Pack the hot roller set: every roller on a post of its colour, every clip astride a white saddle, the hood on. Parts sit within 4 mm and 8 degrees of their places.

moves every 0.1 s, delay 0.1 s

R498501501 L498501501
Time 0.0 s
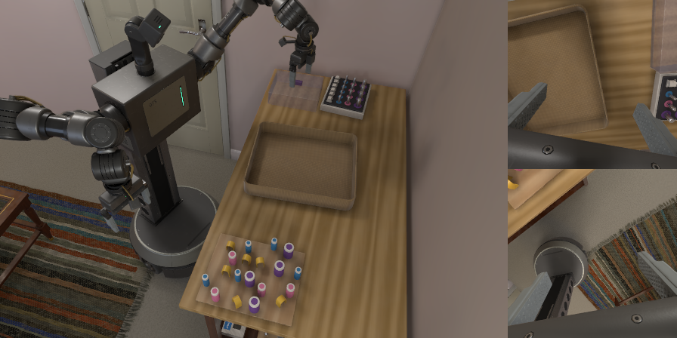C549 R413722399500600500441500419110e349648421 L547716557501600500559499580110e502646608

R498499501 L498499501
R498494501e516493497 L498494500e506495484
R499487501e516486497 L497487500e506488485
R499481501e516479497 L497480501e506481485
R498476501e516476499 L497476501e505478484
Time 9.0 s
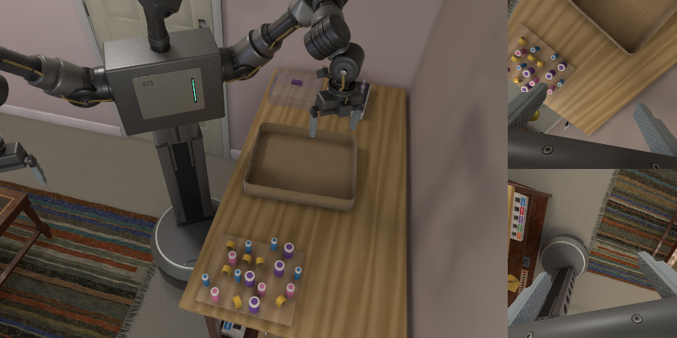C549 R352683393500600500404500471110e316608448 L556676439500600498597500524110e549607505

L510496507494512501500
L512496506492514500500
L512497506491516500500
L513496507490518499500
L513496507489520498500
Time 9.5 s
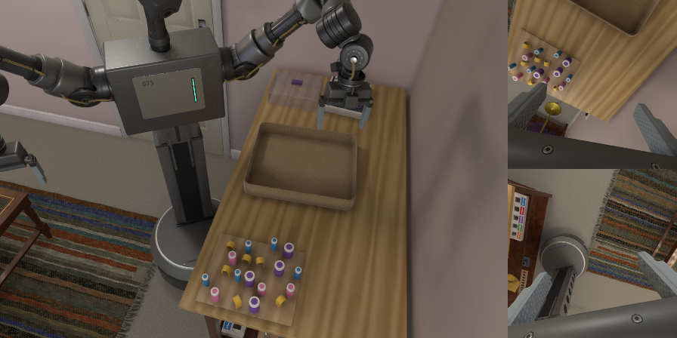C549 R352683393500600500404500471110e316608448 L562674442497599486600503500110e554609515

L514496508487522498500
L513496507485524497500
L513496506484526496500
L511497504483527494500
L509497502481528492500
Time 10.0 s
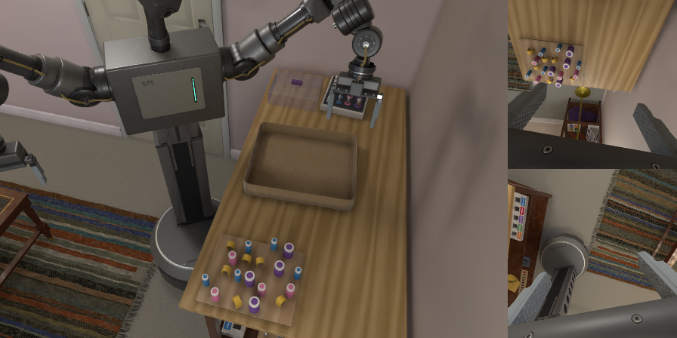C549 R352683394500600500404500471110e316608448 L569672445492593464592493460110e563617531

L506497500479529490500e518531531
L504497499476530488500e518535530
L501496497475530487500
L498496494473530485500
L496497491471529482500e518552518
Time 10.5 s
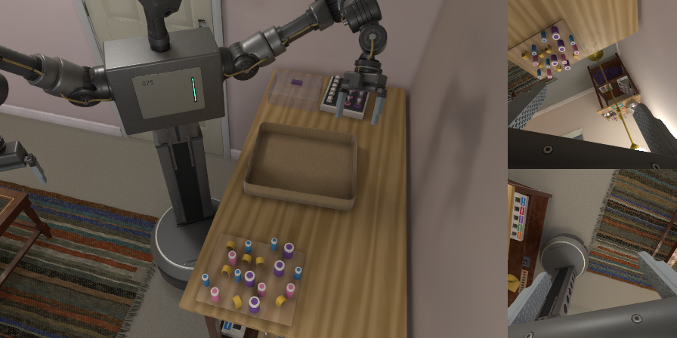C549 R352683394500600500404500471110e316608448 L571670444482576437557456431110e572634548

L494499488470526481500e517557513
L492506485471522482500e516562505
L491520482476516487500e515565495
L490540478484510494500e513565485
L487557475495504502500e509558478
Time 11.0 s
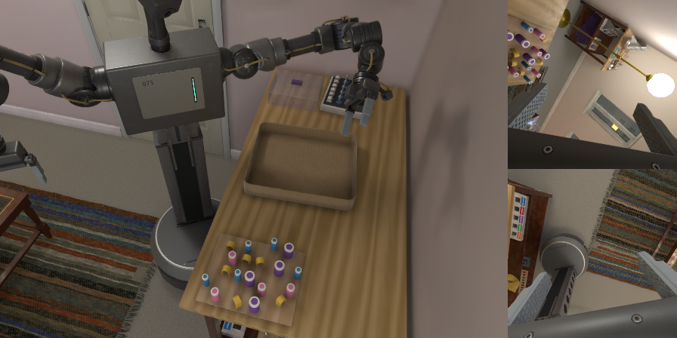C549 R352683394500600500404500471110e317608448 L569675436471547417514416448110e581664553

L483571475504500507500e505549474
L474573476510499508500e503542467
L465574478513500508500e501543461
L456569477513502506500e499538454
L450567478514504503500e497531450
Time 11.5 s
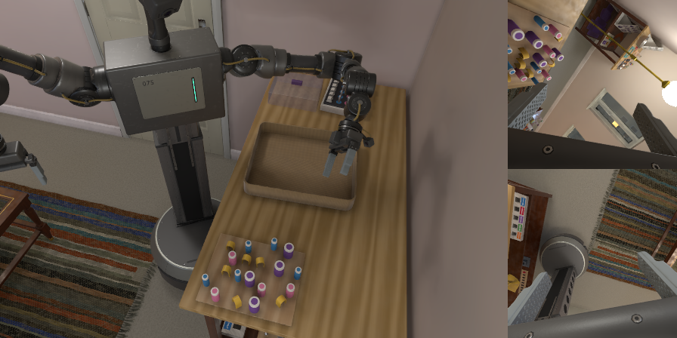C549 R352683393500600500404500471110e316608448 L557709422464552422523424439110e583688539

L445562480514505500500e495525447
L444557484513507497500e492520445
L442553487513508494500e490514444
L443548491512509492500e488507444
L446544495511510489500e486501444
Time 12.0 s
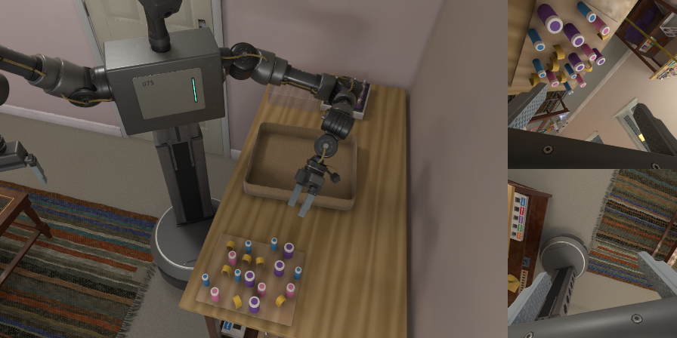C549 R352683393500600500404500471110e316608448 L530739413459569440513439422110e581700515

L452540499510511487500e484496445
L460536501508511484500e482490446
L469532503507510482500e481485449
L476528504506510481500e480482452
L484524505504510480500e478479455
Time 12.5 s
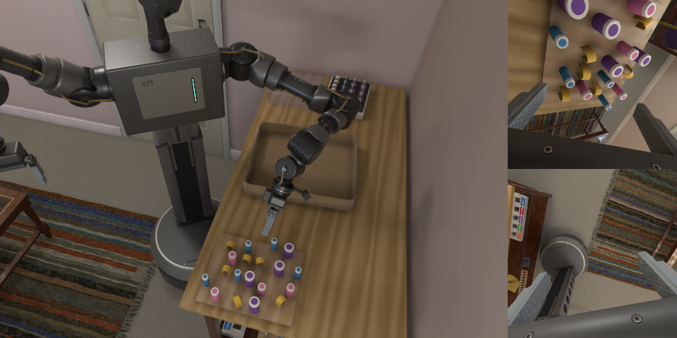C549 R352683393500600500404500471110e316608448 L510757412470586458484452414110e573697488

L493520504503510479500e476478458
L501515503502509478500e476477462
L507511501501509478500e475475465
L512507500499508478500e475472469
L517502499498507478500e478474473
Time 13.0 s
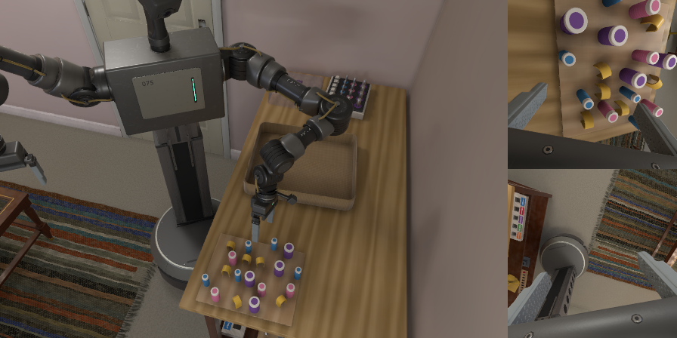C549 R352683393500600500404500471110e316608448 L509766412497594465454467417110e562685469

L520498497498507479500e478474476
L523495496498507479500e477474478
L524492495498506481500e479475482
L524489494497505482500e480476485
L523487494497505484500e483480488
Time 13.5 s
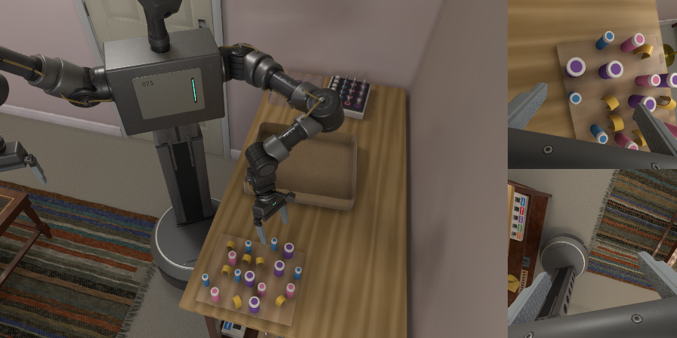C549 R352683393500600500404500471110e316609448 L520764410525588460436484425110e552672458

L521487494497504485500e483482489
L519486495497503487500e485484491
L516487495497503488500e487486493
L514488496498503490500e490490495
L511490497499502492500e490492495
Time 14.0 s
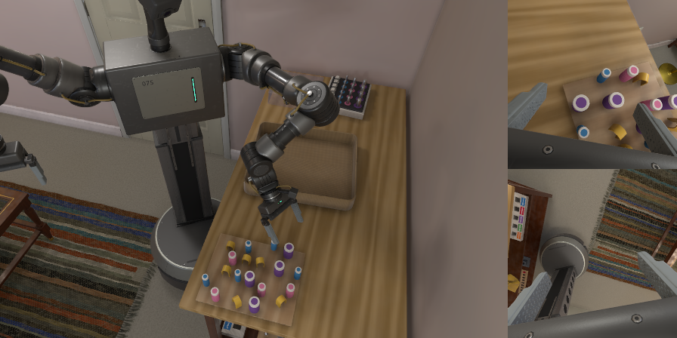C549 R352683393500600500404500471110e316608448 L530757407541578453429496430110e544662453

L508492498499501494500e494494497
L505495499e496497498
hold
hold
hold
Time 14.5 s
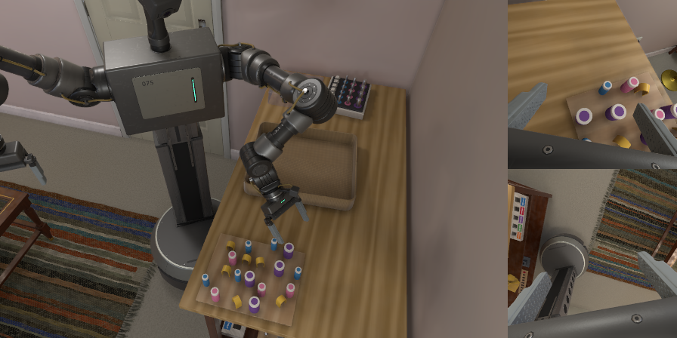C549 R352683393500600500404500471110e316608448 L533754405546575452428500431110e542658452

hold
hold
L499500502
L498500503
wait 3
L502501501499505499460
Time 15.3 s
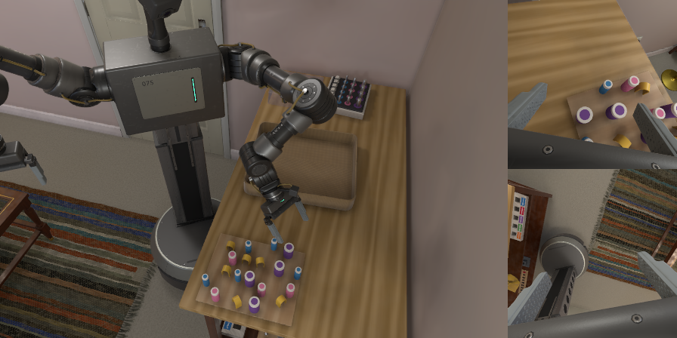C549 R352683393500600500404500471110e316608448 L533754406546575452428500431110e542658452

L503503501499511499460
L504507501500516500460e536513525
L502510501500519501460e544523532
L501512501500520501460e547528539
L500512501500520500466e543530542
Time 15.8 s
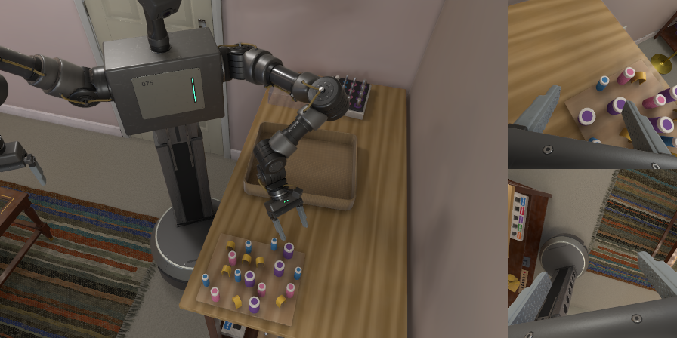C549 R352683393500600500404500471110e316609448 L534757406534575443414500449072e553663460

L499512500499520500500e538527541
L498512500499520500500e531523539
L497511499499520500500e526523537
L496511500499520501500e522525536
L497512500499520501500e517523531
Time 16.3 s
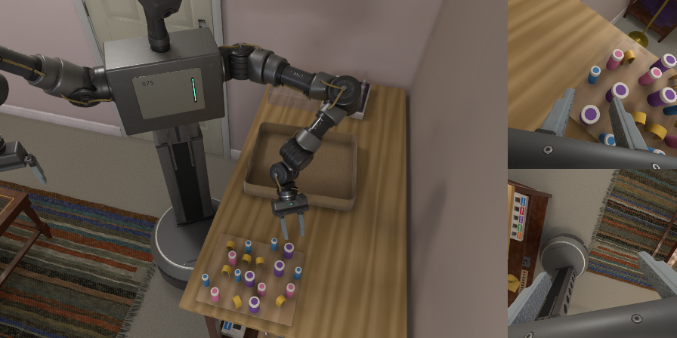C549 R352683393500600500404500471110e316609448 L534763405514575435402501480045e570675479

L497512501499521501500
L497512500500521500500
L496511501500520500500
L495512501499520500500
L496511502499520500500
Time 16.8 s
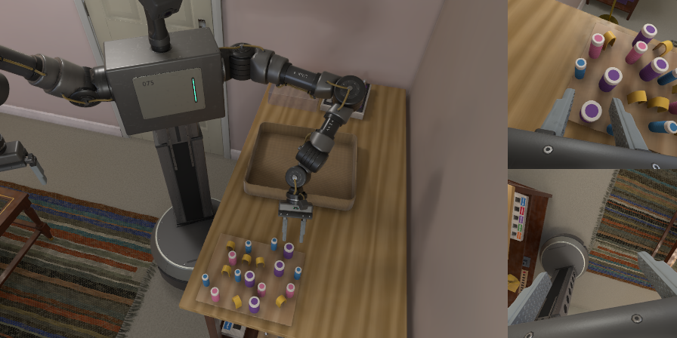C549 R352683394500600500404500471110e316609448 L533770405491575434401500514045e576682491

L497510502500517500500
L497508502500513501500
L498505501500507501500
L498502501500503500500
hold
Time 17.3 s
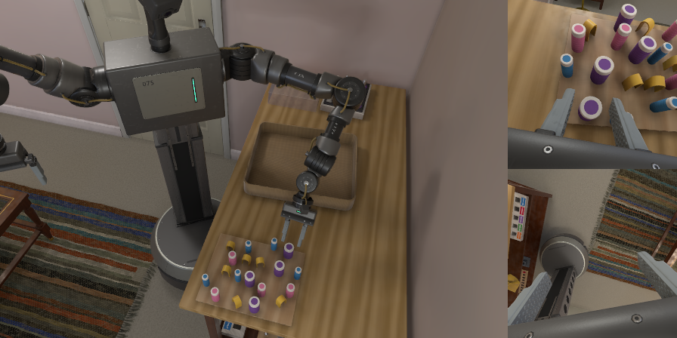C549 R352683393500600500404500471110e316609448 L532774406476574438407500536045e577685493

hold
hold
L498506501
L497513501
L497523501
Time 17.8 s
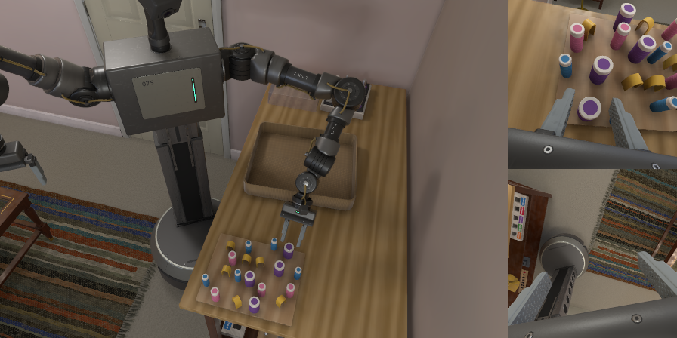C549 R352683394500600500404500471110e316609448 L531775406476574438407500536045e577685493

L498527500e494522494
L499525501e495521496
L499517502
L499508501
hold
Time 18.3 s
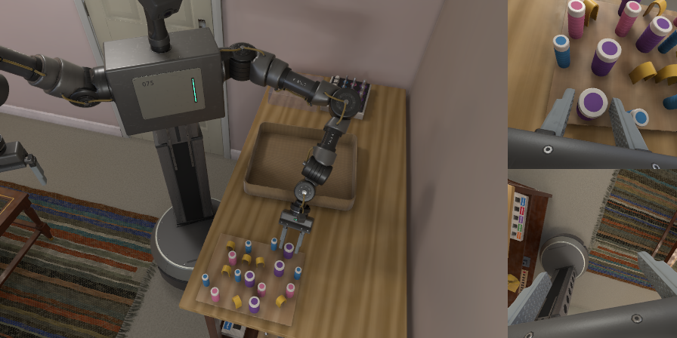C549 R352683393500600500404500471110e316609448 L531786406476574438407500536045e575693491

hold
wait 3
L500499501
hold
hold
L499500500
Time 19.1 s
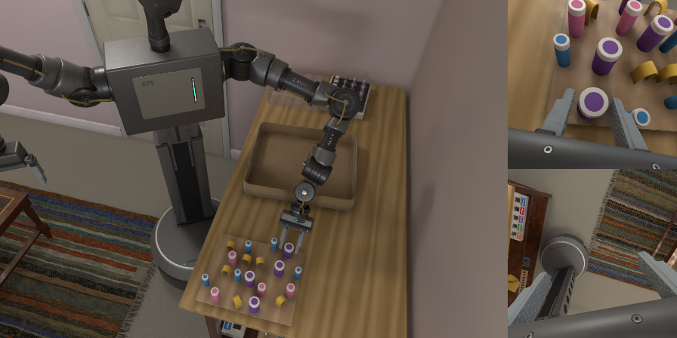C549 R352683394500600500404500471110e316609448 L531786406476574438407500536045e575693491

hold
hold
L499500501500500500484
hold
hold
hold
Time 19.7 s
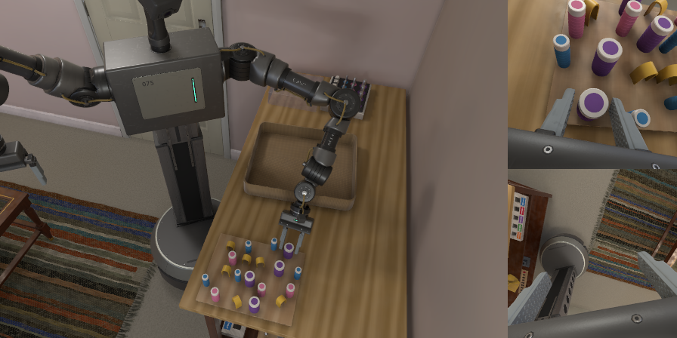C549 R352683393500600500404500471110e316609448 L531786405476574438407500536043e575694491

L500500501500500500494
hold
L500496501500499500500
L500489501500497500500
L503477503499494500500
L508465507499490500500
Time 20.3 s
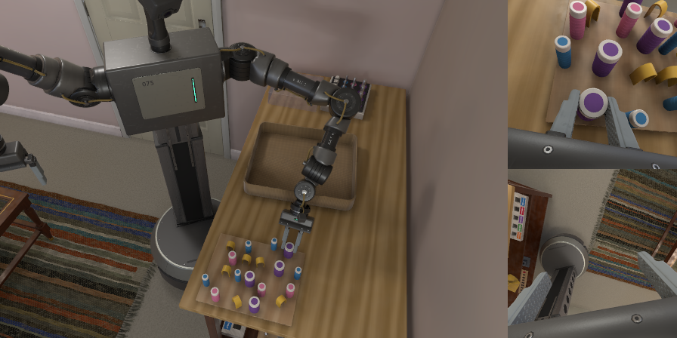C549 R352683393500600500404500471110e316609448 L531784406477574438406500535032e575693491

L515456514500487500500
L522454521500485500500
L529461528500485500500
L536469533500484500500e513481541
L540479537501484500500e510486543
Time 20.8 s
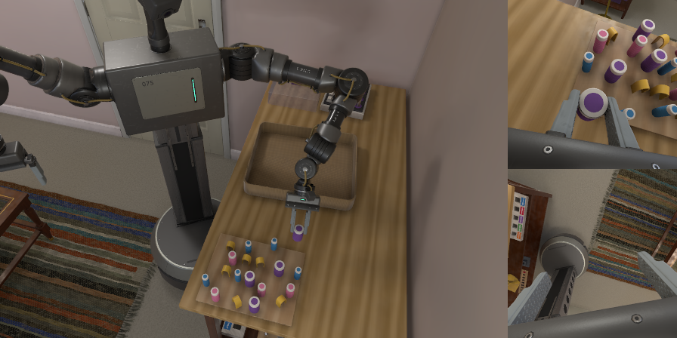C549 R352683393500600500404500471110e317609448 L540764413491574433401500513032e581683505

L543489541501484500500e508493547
R499501501 L543497542500484500500e505499548
L544500544500483499500
L544499545500483499500
L543500546500484500500
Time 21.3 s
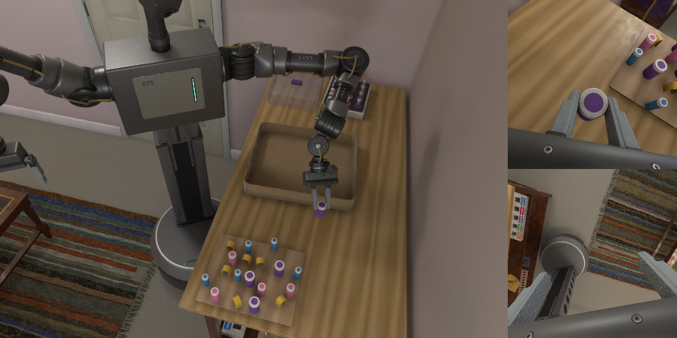C549 R352683393500600500404500471110e316608448 L561758433510574434401500485032e585679530

L543501547500484500500
L542500547500483500500
L541500548500483499500
L540500549500483499500
L539500550500484500500e484504541
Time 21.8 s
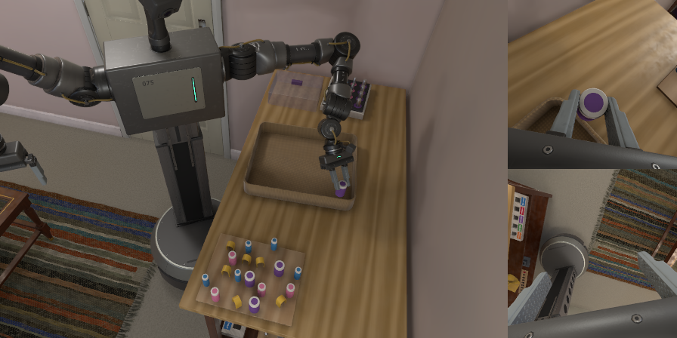C549 R352683393500600500404500471110e316608448 L583759456528574439409500458032e581681556

L538500550500484500500e483506539
L537500551500483500500
L535500552500483500500
L534500554500483500500
L533500555500484499500e481500530
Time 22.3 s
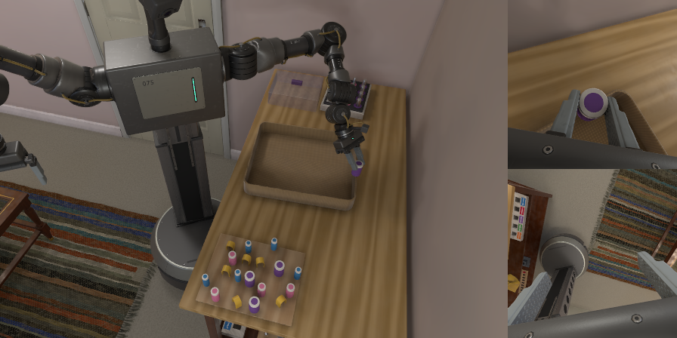C549 R352683394500600500404500471110e317608448 L602759481544574449425499434032e572682577

L530499554500484499500e481501527
L529499556501483500500e482501525
L526499556501483500500e482501523
L524499556500484500500
L523498557500484499500
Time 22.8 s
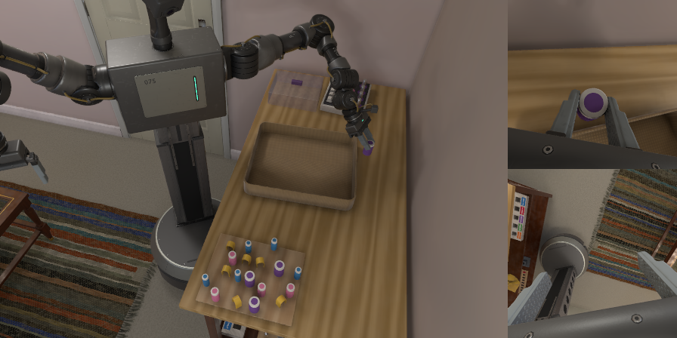C549 R353682394499600500404499471110e316609447 L618759510556575464446499416032e561682591

L521498557500483499500
L520499560501483499500e483501516
L519500560500483500500
L518500562500483500500
L516500561500484500500e487500510
